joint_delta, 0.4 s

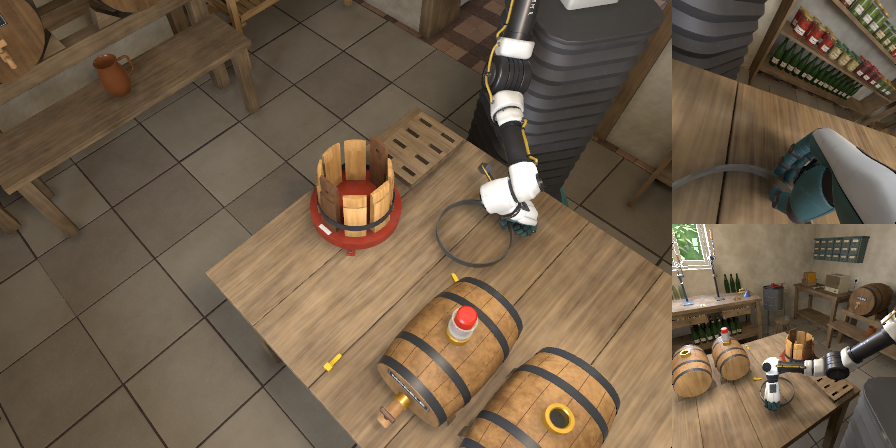R joints 25 16 59 48 -93 -103, 432 -283 779, 0 -5 -100, -8 100 -5, 13, tips 15 32 124, 21 59 126, 4 60 125, -12 60 122, -28 63 109. Torso joints 454. Base. Camera 1023 -812 1909, -52 5 -85, 17 98 -5

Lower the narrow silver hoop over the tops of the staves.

R501498490496510492487t500506500i500492499m500492500r500491500l500491500 B500500500
